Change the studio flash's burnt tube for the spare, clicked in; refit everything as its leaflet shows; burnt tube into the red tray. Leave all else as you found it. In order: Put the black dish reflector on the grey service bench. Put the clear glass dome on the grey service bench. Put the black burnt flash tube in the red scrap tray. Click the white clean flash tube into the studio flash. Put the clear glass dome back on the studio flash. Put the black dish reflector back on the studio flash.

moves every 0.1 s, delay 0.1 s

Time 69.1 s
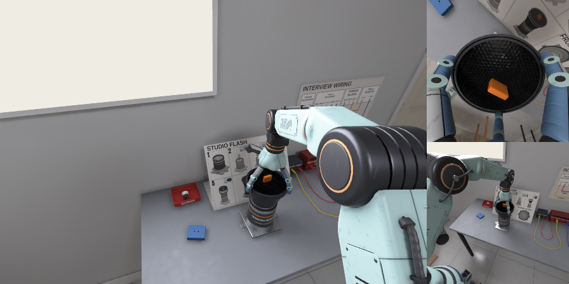C533 R548628380499600501590500544142t500417645i576538644m433542647e551541297

Rt503532506i458481507
R500501501t502523506i469485508m520480506
R500501501501503500500t501508503i490495504m507494503
R500499501500500500500t500499500i501500499m499501500
R500496501t500497499i503501498m498502499
R500491501t500496498i504502497m497503498
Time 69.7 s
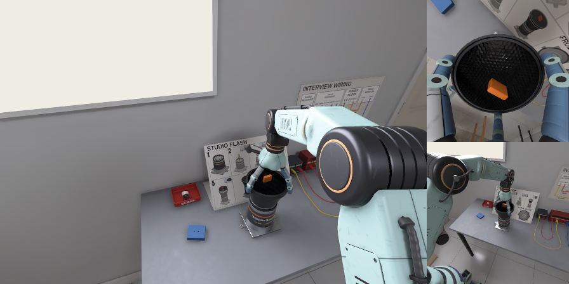C533 R548628380499600501588500547142t500416645i576540644m430541646e551541297

R500483500t500487491i512509490m488507491
R500478499502500500500t500489493i507508494m488506492
R500473493506500500500t500494496i502505498m491503494
R500469486510500500500
R500470482514500501500t500501501m499500500
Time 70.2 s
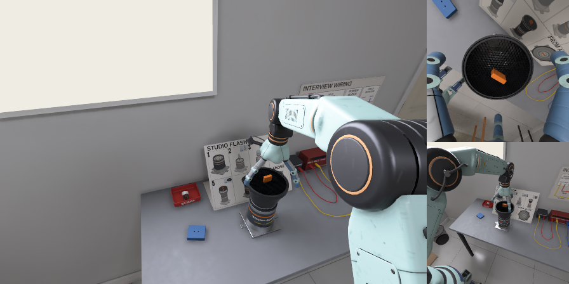C533 R548617378499600508589498545142t500403637i584547637m418548638e551536292

R500476480515500501500
R501479480515500500500
R500479481516500500500t500501500
R500479481516500500500
R500480480515500501500
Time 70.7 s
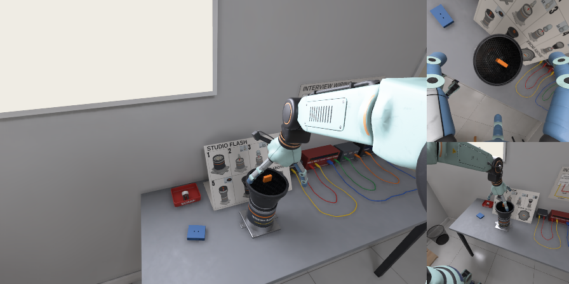C533 R549604369498593537589485543142t500404638i583547638m417548638e551521267

R500484484512500501500
R500488489508500500500
R500494495504500500500
hold
hold
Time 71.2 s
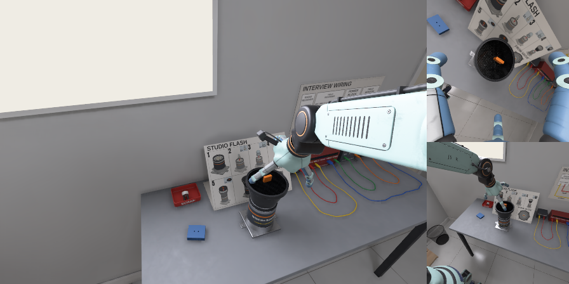C533 R549597363497585552589479539142t500405638i583547638m417548638e551515250

hold
hold
hold
hold
hold
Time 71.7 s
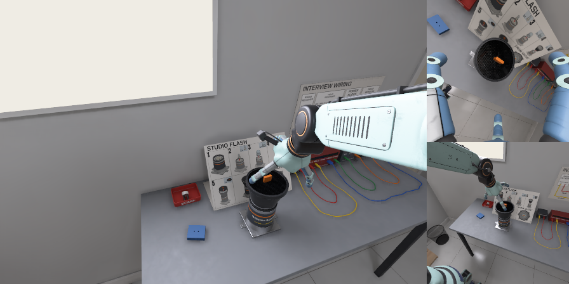C533 R549597363497586552589479540142t500405638i583547638m417548638e551515250

hold
hold
hold
hold
hold
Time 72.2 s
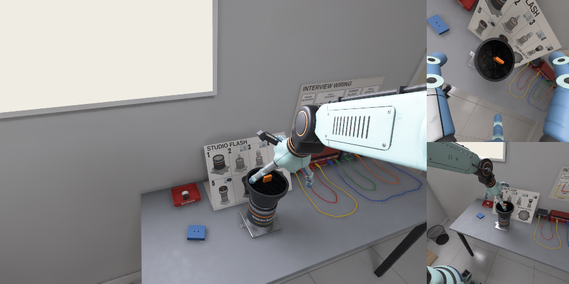C533 R549597363497586552589479540142t500405638i583547638m417548638e551515250

done
